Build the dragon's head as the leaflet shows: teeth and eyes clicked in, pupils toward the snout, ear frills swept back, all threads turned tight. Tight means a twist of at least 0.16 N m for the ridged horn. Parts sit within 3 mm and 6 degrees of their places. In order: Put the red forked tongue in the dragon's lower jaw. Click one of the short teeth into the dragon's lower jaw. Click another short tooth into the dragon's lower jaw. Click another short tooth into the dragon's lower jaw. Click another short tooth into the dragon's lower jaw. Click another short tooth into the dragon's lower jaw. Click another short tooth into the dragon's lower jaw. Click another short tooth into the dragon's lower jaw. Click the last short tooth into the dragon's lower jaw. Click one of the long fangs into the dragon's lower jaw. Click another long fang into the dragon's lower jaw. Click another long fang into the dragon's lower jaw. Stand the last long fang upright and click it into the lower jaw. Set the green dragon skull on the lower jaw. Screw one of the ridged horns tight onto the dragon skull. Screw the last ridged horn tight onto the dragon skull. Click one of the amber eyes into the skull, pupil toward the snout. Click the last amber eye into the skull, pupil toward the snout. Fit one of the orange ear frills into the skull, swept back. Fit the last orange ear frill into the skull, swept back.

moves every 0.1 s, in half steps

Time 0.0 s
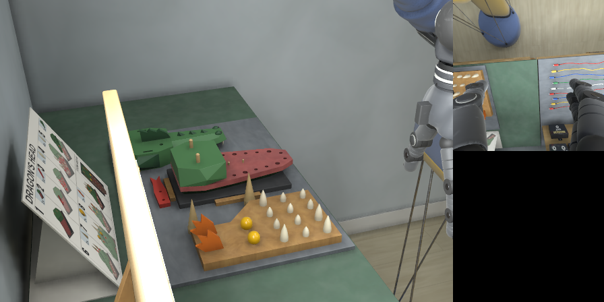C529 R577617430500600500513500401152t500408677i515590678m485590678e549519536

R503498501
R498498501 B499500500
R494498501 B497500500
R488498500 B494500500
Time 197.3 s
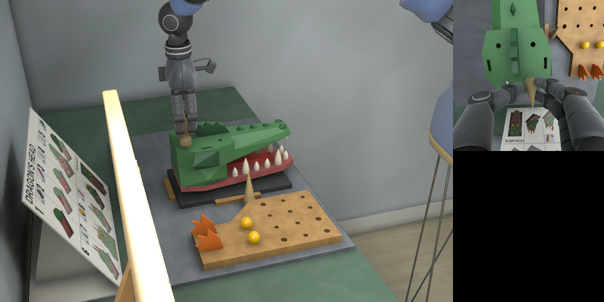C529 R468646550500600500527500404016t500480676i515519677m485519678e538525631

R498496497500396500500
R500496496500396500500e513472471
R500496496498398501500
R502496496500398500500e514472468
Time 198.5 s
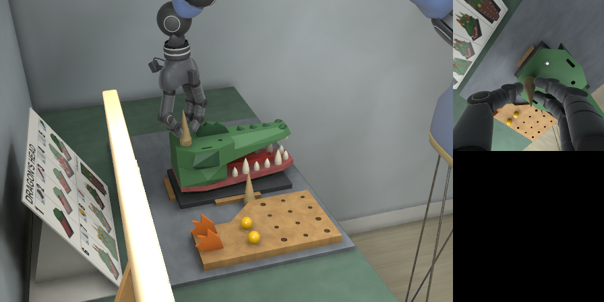C529 R468645548500600500554500584018t500479676i515520677m485520678e549507613

R505498497498402501500e496504500
R507496496500400500500e495506499
R507496496500400500500e495506499
R506498499500402500500e496506500
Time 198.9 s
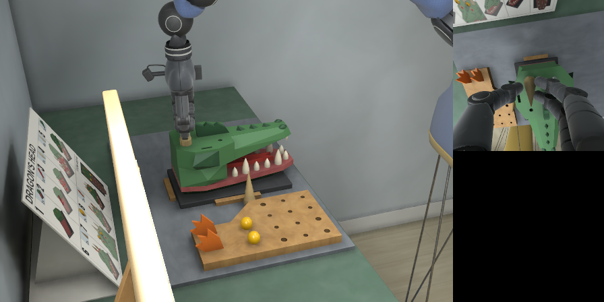C529 R469645548500600500484500599020t500478677i515521678m485521679e549507613

R505498501500402500500e496504500
R507498500500406500500e491510505
R506504499500418500500e482524520
R504506500500438500500e476532526
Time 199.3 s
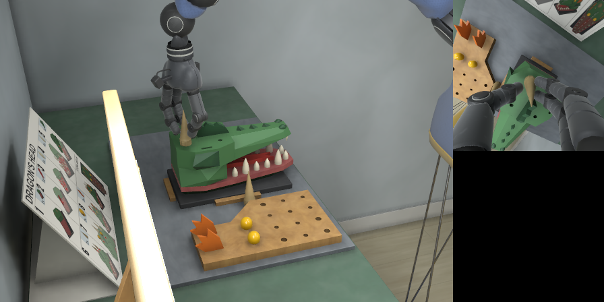C529 R469646548500600500428500569020t500478677i515521678m485521679e548508615

R502504499500468500500
R503500498500490500500
hold
hold
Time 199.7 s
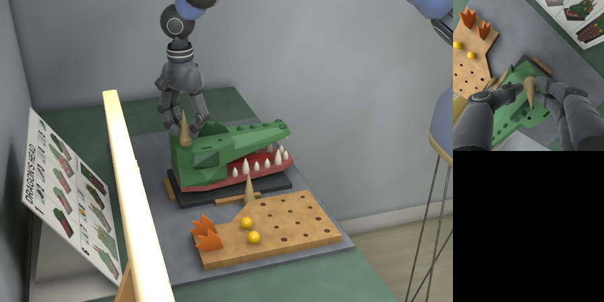C529 R470647548500600500422500562020t500478677i515521678m485521679e547510618

hold
R501496497t500503500i500497500m500496500e489514504
Rt500505500i500494500m500494500e485518507
Rt500505500m500494500
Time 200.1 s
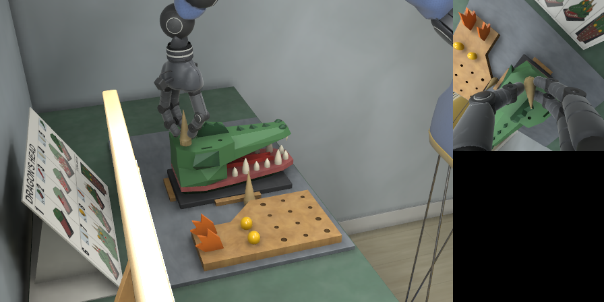C529 R469646548500600499422500563014t500481677i515518679m485517679e546511619

R502498496t500505500i500499499m500493499
Rt500503499i500497499m500497499
R502498496500504500500t500507497i500493497m500493497
R502498496500528500500t500511494i500489496m500489495
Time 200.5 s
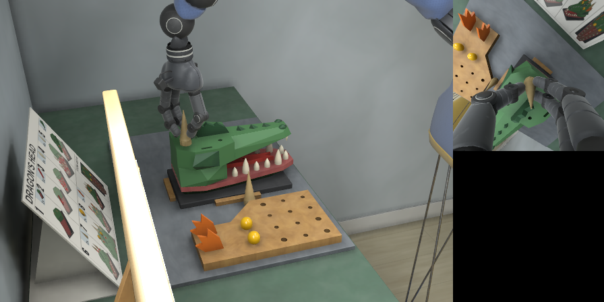C529 R469646548500600500424500565011t500483677i515517678m485517679e546512619

R502498496500556500500t500512495i500489496m500488495
R500498496500580500500t500512495i500489496m500488495
R500496496500598500500
R498496497500606500500
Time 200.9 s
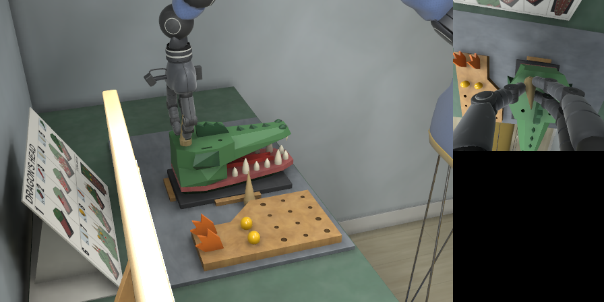C529 R469647548500600499476501597010t500484676i515516678m485516678e542517624

R498498497500608500500i500490497
R498498497500608500500e475538517
R499496498502608499500
R499496498502606499500
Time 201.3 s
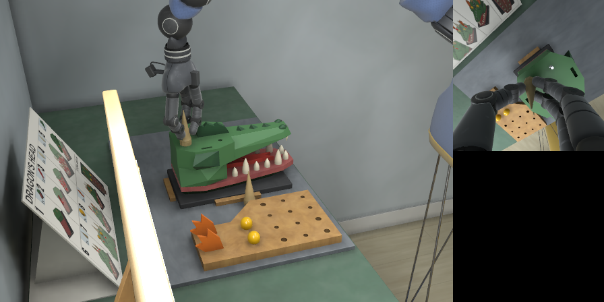C529 R468647548500600500552500586010t500484676i515516678m485516678e538524628

R499498498500604500500
R500498500500602500500
R500496500500602500500e485534514
R500498500500602500500
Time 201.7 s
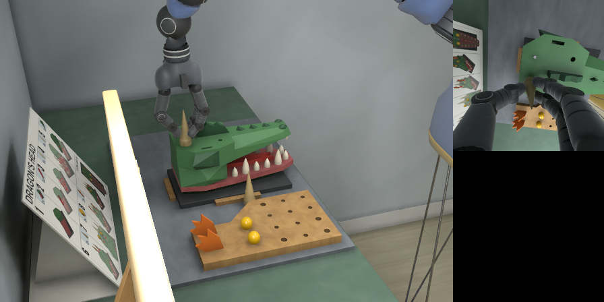C529 R468647549500600499596500527010t500484676i515516678m485516678e534532633

R503496501501602502500
R503498501500602500500e484532512
R503498501500602500500
R503496501500602500500
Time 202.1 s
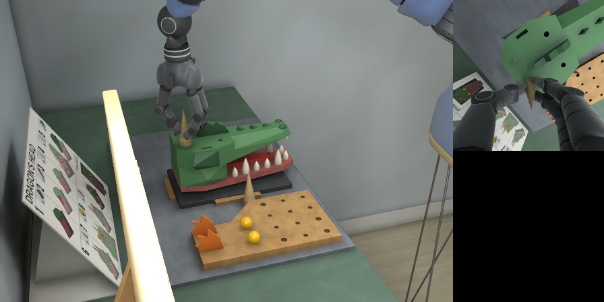C529 R468647550500600499589500455010t500484676i515516678m485516678e532538636

R503498501500602500500
R504498500500602500500e488528507
R504496500500602500500
R504496500500600500500
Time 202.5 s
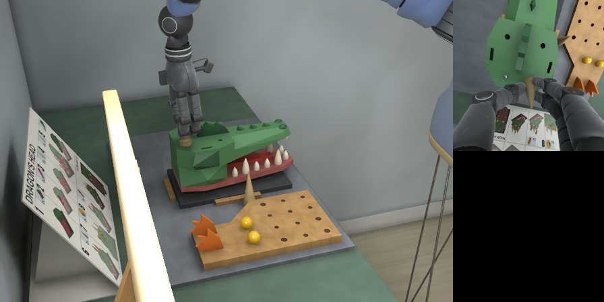C529 R468647550500600499534499406010t500484676i515516678m485516678e530543639

R504498500500596500500e489526504
R506498499502592499500
R505498497502590499500e495512499
R505498497500590500500e497508499
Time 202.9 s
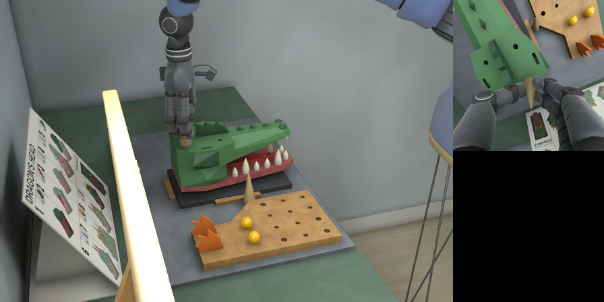C529 R469647550500600500468500405010t500484676i515516678m485516678e528547640

R505498497500590500500e501498497
R505498497500592500500e502490492
R504498495500594500500
R504498495500594500500e495510499
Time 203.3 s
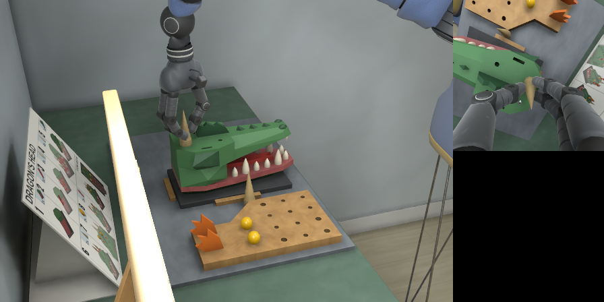C529 R469647549500600499415500447010t500484676i515515678m485516678e529546640

R504498495500584500500e503486489
R504498495502566499500e512462481
R504496495500538500500
hold
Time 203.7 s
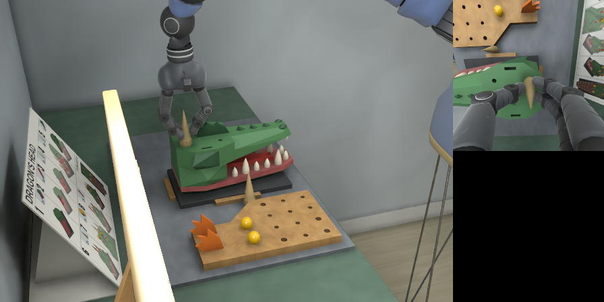C529 R470647549500600499401500485010t500484676i515515678m485516678e530541638

R503498498
hold
hold
Ri500491497m500489496e500496493
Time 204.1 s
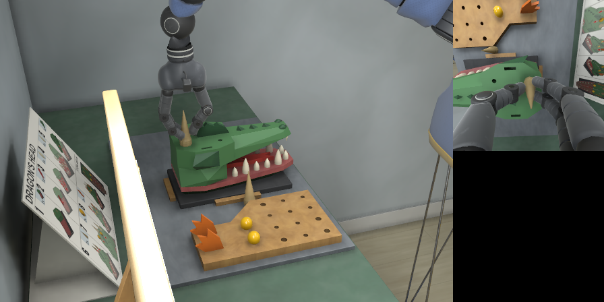C529 R469647549500600499401500484010t500484676i515516678m485516678e530541639

R503496498t500505498i500496498m500495498
R504496500501496502500t500499500i500501500m500501500e505484490
R503492501500482500500t500498500i500502500m500502500e512470486
R503486501500462500500t500497500i500503500m500503500e505482490
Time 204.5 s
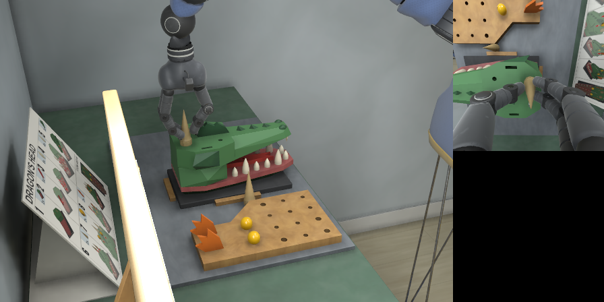C529 R470646549500600499403500475014t500481677i515518678m485518678e533537637

R501488502500434500500t500497500i500503500m500503500
R500494504500412500500t500498500
R499498503500402500500e508480486
R500498500500400500500
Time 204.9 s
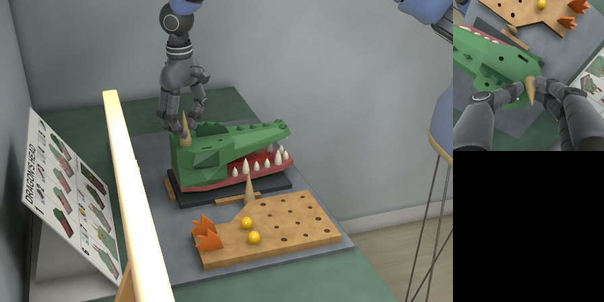C529 R469646550500600499437500422018t500479676i515520678m485520678e534533636

R500496500501398502500e512474481
R500496500500398500500
R499496498500396500500t500499500e511474479
R498496497498396501500
